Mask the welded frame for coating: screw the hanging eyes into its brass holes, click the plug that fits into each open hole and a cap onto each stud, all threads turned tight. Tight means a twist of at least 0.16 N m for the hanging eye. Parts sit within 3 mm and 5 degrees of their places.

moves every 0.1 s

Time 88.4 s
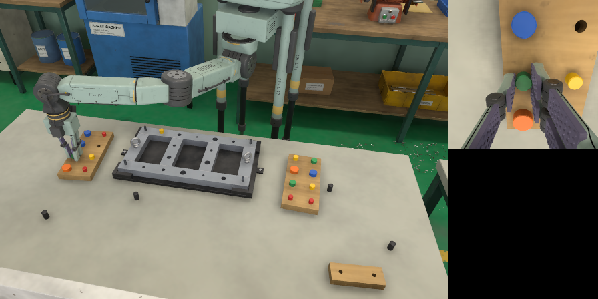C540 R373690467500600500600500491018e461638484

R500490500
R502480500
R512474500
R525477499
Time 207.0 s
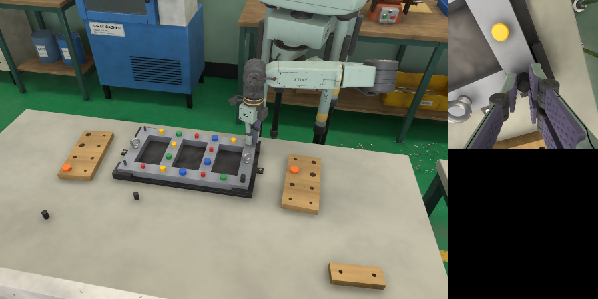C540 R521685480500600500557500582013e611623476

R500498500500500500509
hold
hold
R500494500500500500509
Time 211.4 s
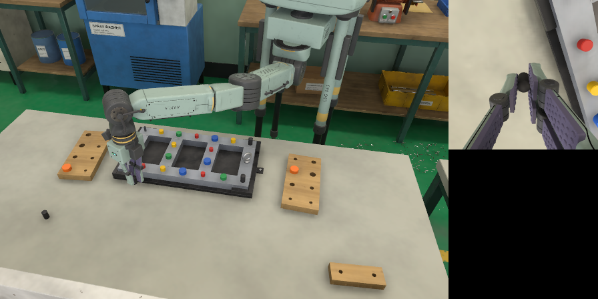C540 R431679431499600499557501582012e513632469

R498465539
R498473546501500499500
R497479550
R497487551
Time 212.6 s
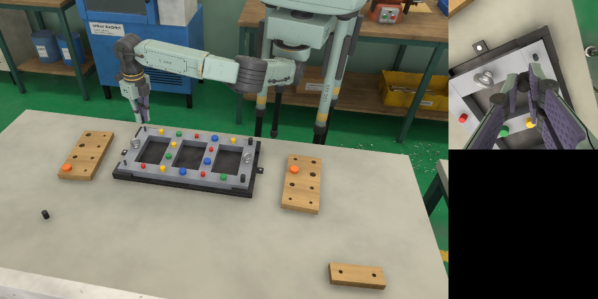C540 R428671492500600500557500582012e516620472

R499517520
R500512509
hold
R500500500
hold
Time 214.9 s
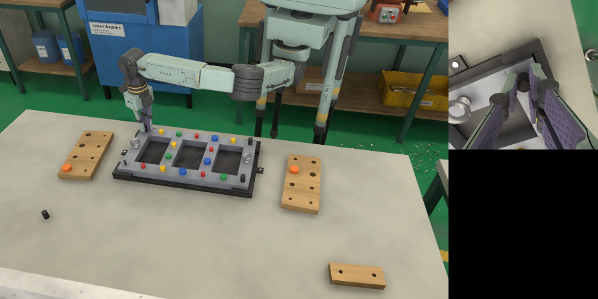C540 R428685498500600500557500582012e514625470

R500498500500500500510
R500498500500500500509
hold
hold
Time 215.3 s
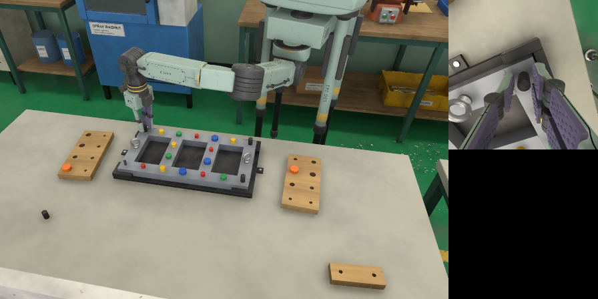C540 R428684498500600500557500582021e514625470

R500495500500500500510
R500485500
R500477500
R500475500
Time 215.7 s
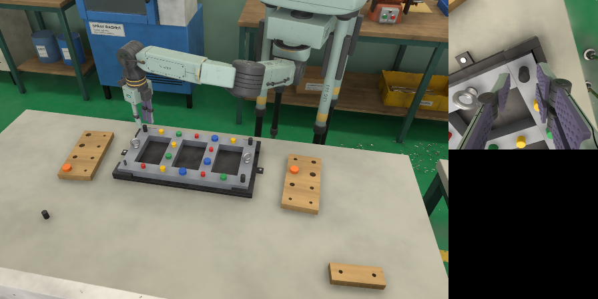C540 R428678498500600500557500582031e514623471

R500481500
hold
hold
hold
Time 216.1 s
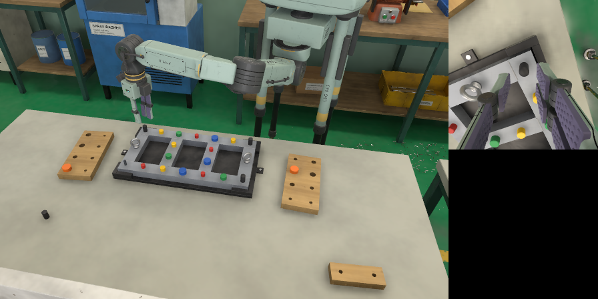C540 R428674497500600500557500582031e514620472

R500500500
hold
B501497500
B504493500
B507488500
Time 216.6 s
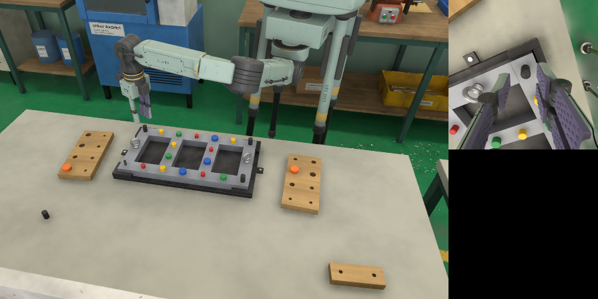C540 R426674497500600500557500582031e513620472

B509483500
B512478500
B514473500
B516470500
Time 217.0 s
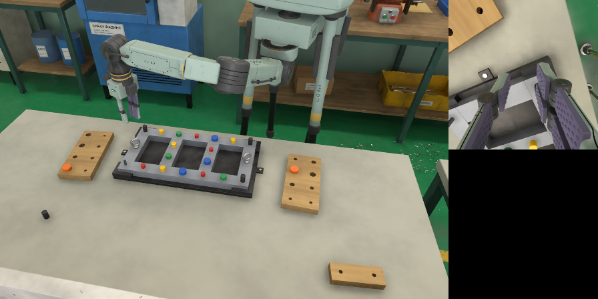C540 R415674497500600500557500582031e503620472

B518466501
B520463501
B521460500
B523458500
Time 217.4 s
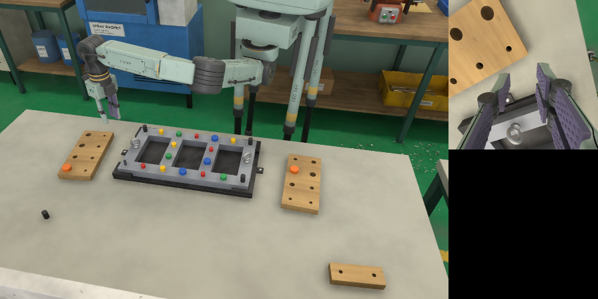C540 R397674497500600500557500582031e486620472

B523457500
B524456500
B524455500
B525455501
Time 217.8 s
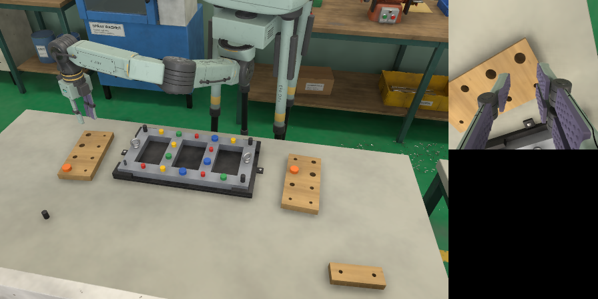C540 R376674497500600500557500582031e465620472

B524455501
B523457500
B522459500
B520462500
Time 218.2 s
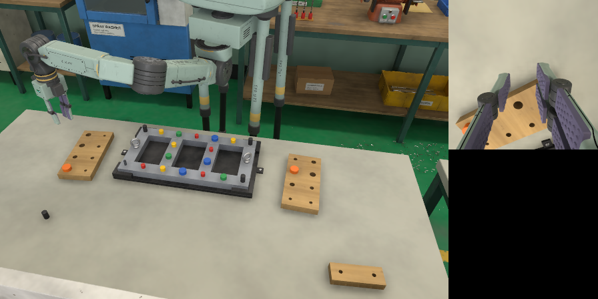C540 R356674496500600500557500582031e445620471

B519465501
B517469500
B515473500
B512477500
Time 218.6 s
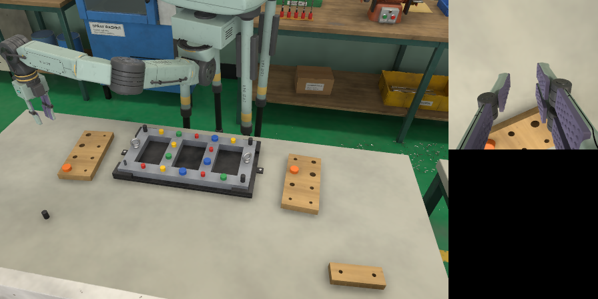C540 R343674496500600500557500582031e429620471

B510481500
B508486500
B505491500
hold
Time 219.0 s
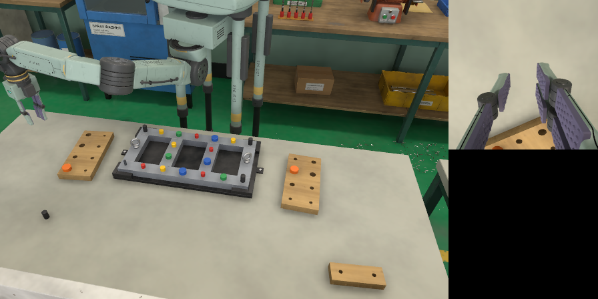C540 R335674496500600500557500582031e422620471

hold
hold
hold
hold
hold
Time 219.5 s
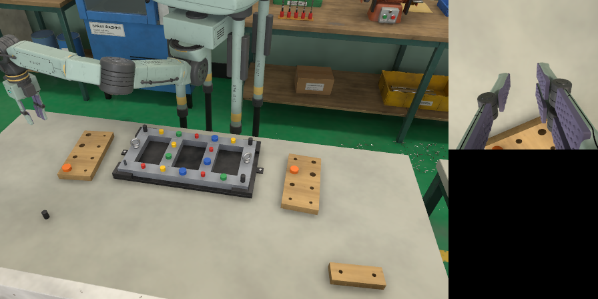C540 R335674496500600500557500582031e422620471

R504495491
R508491481
R513491468
R517494458
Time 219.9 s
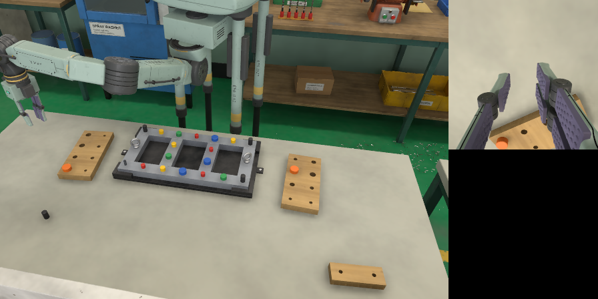C540 R339671489500600500557500582031e426620469

R519497452
R519499451
R520501450
R520502451
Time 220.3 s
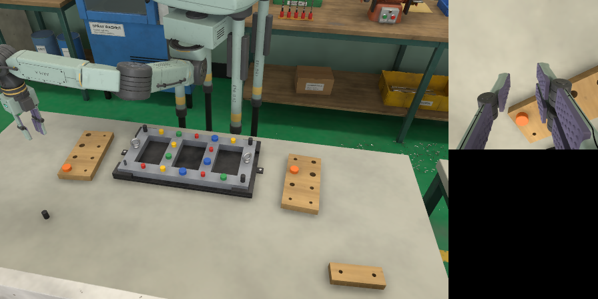C540 R346670471500600500557500582031e436621464

R520503449
R520504450
R520506451
R520506450
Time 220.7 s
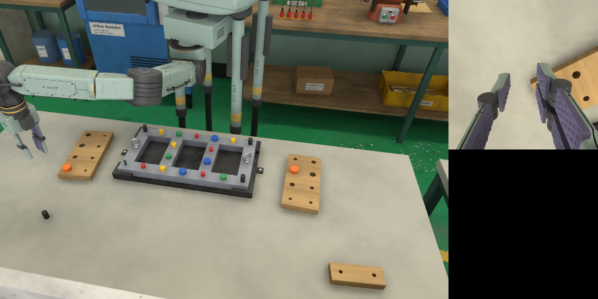C540 R354672450500600500557500582031e444624460

R520507450
R519509451
R519511452
R519513452
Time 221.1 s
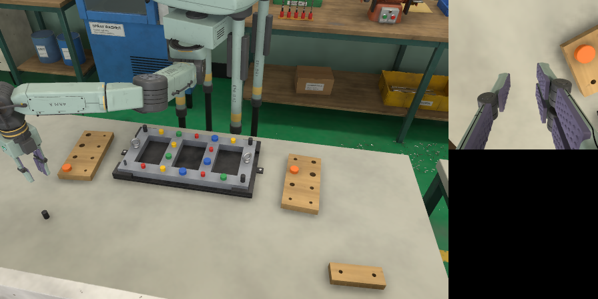C540 R363676427500600501557500582031e447627458

R519516454
R517520459
R512521470
R506520482
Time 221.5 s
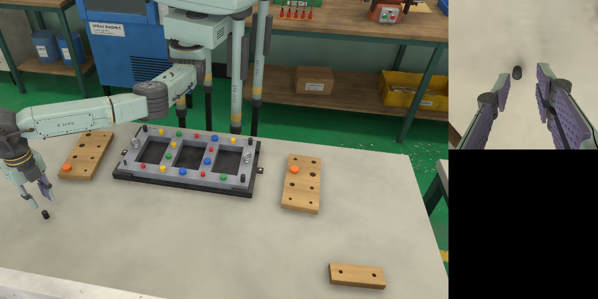C540 R371683410500600501557499582031e447633457

R502512492
hold
hold
hold
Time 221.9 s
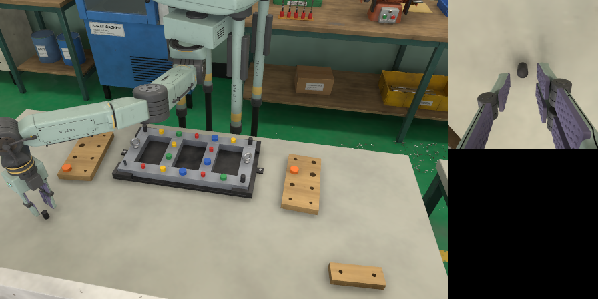C540 R371686408500600500557500582031e447634456

R498508501
R497516501
R497518501
R499513501500500500469
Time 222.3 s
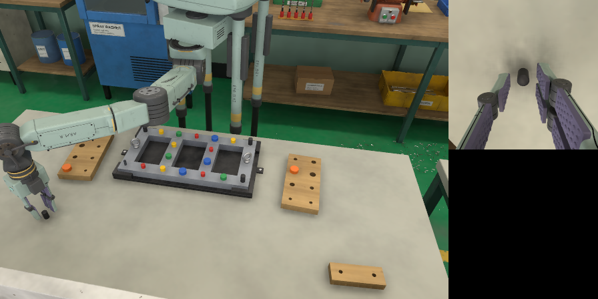C540 R370691408500600500557500582031e447637456

R500509501
R500506500
hold
hold
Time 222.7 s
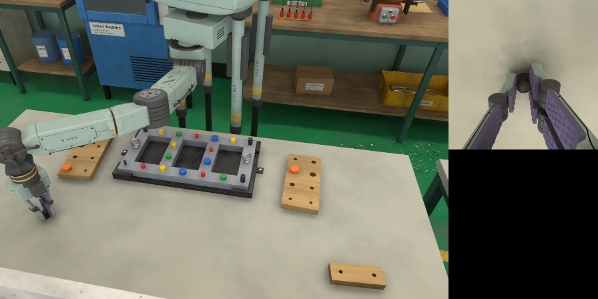C540 R370694408500600500557500582014e447638456

hold
hold
hold
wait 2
R501500499
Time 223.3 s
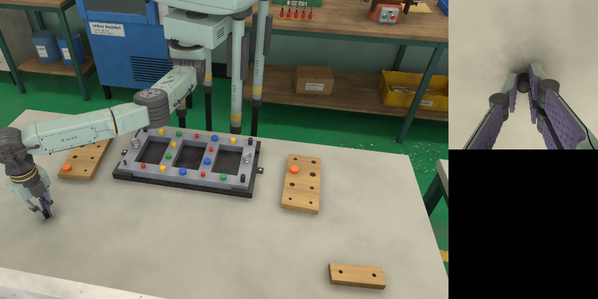C540 R370694408500600500557500582013e447638456

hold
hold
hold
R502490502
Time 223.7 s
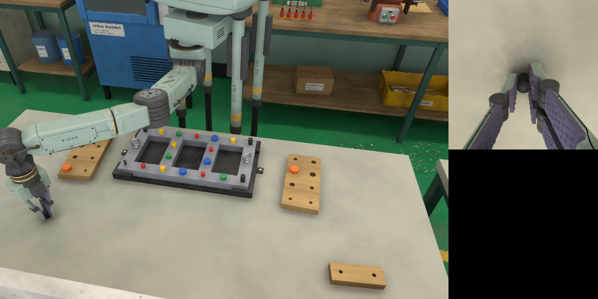C540 R370694408500600500557500582013e447638456

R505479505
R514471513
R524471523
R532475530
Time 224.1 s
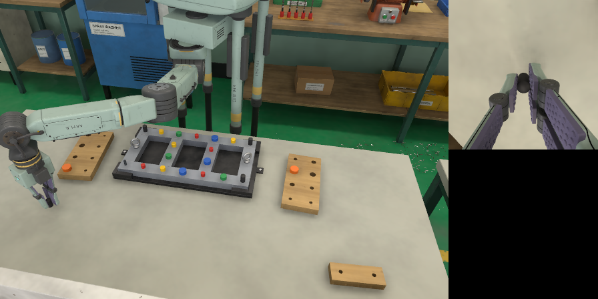C540 R376684413500600499557501582013e456632455

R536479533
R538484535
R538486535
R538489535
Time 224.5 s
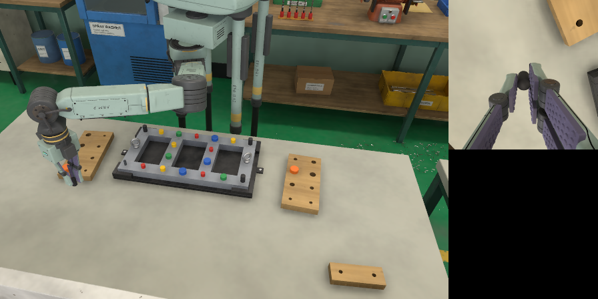C540 R391677428499600499557501582013e477625457

R538491535
R539494536
R539496537
R538498536
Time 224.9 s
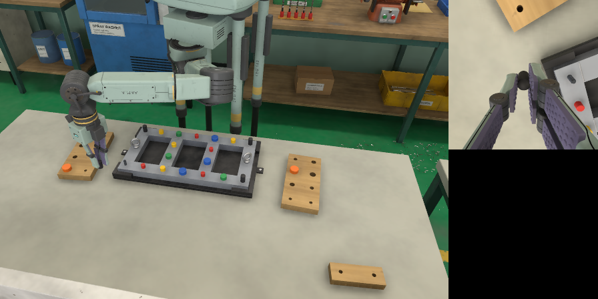C540 R407674442499600499557501582012e495622463

R536500534
R528504526
R519508517
R510506509
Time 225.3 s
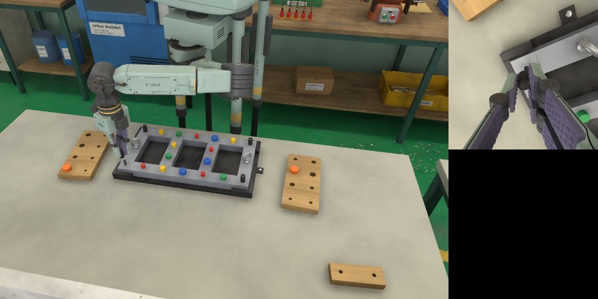C540 R419675453500600499557501582012e508622468

hold
R500500500
hold
hold
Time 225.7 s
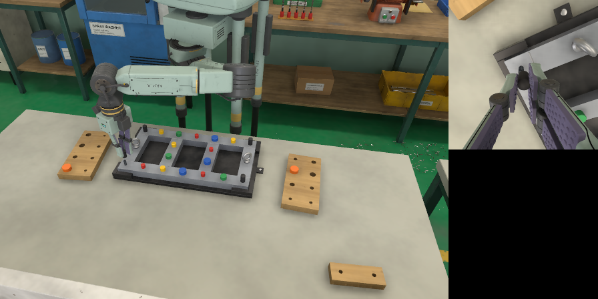C540 R420676454500600500557500582012e509623469

hold
R500506498
R500511497
R500514497
R500514499
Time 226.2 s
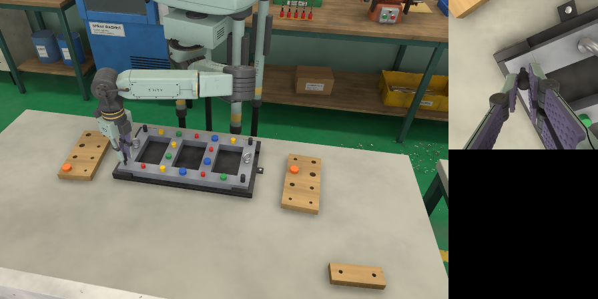C540 R420679453500600500557500582012e509624468

R500516499
R500522499
R500524499
R501511500
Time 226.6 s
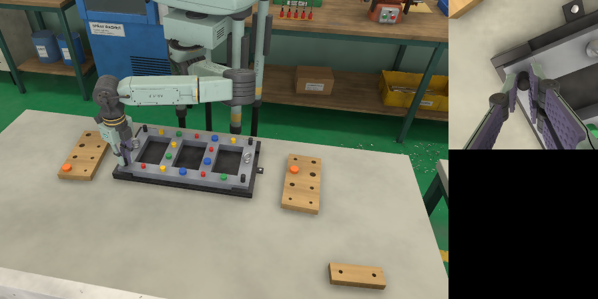C540 R419684453500600500557500582013e509627467

R501510499
R501511499
hold
hold
R501505499
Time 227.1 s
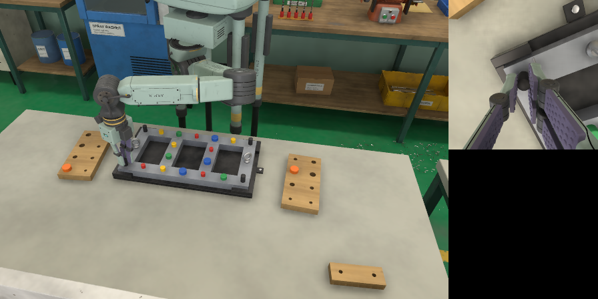C540 R419684453499600500557501582012e509627467

R501499499
R501498500
hold
hold
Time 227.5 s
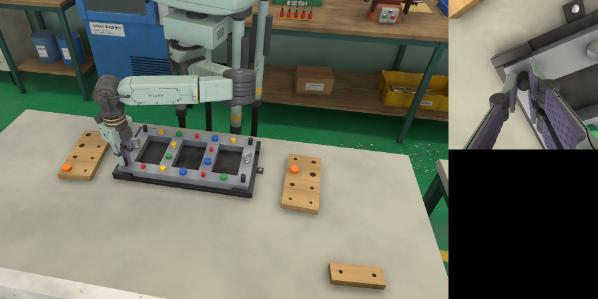C540 R419684453500600500557500582012e509627467

R501498500500500499510
R501498500500500499509
hold
hold
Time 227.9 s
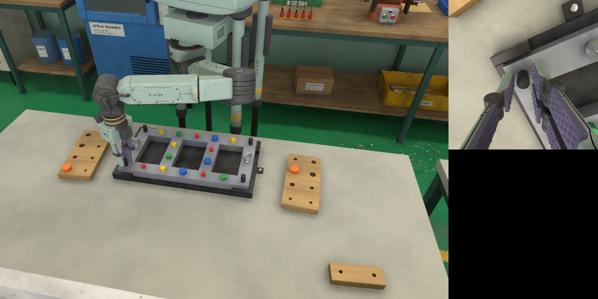C540 R420683453500600500557500582021e509626467

hold
R500500500
R500495500500500500529
R500487500
R500475500
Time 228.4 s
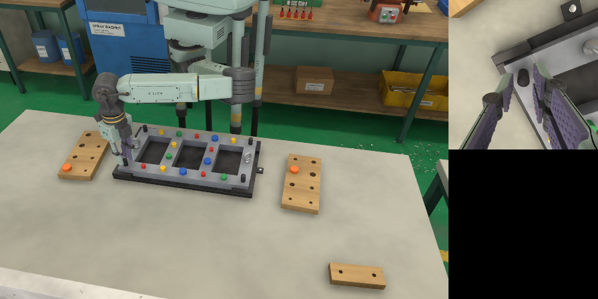C540 R420681453500600500557500582026e508625468

R500464500
R500459500
R500458500
R500462500
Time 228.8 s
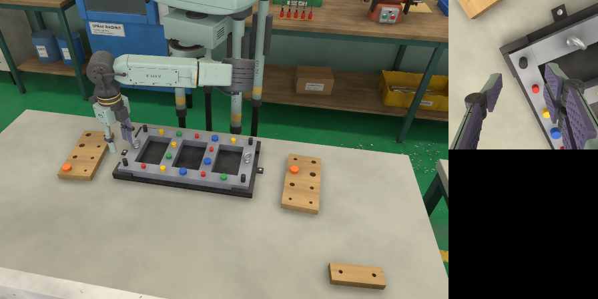C540 R420665453500600500557500582050e507618470

R500471500
R500482500
hold
hold
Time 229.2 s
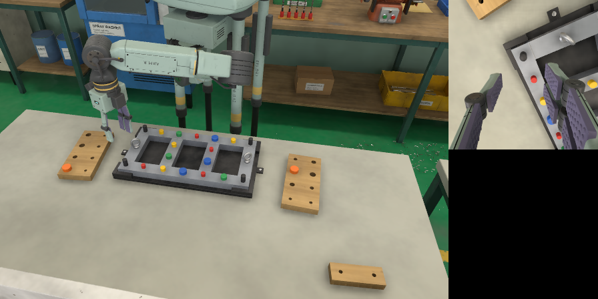C540 R420656453500600500557500582050e506615471

hold
R500500500
hold
hold
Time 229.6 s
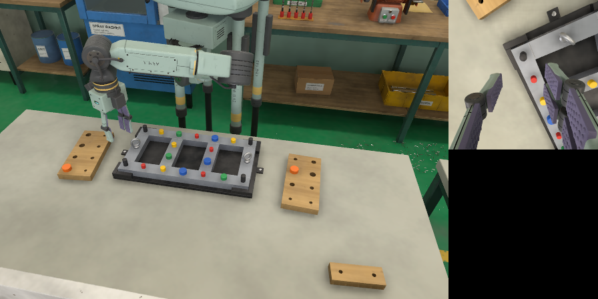C540 R420656453500600500557500582050e506615471

hold
hold
hold
hold
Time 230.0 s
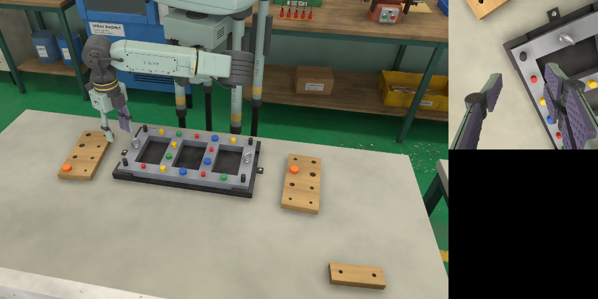C540 R420656453500600500557500582050e506615471

done
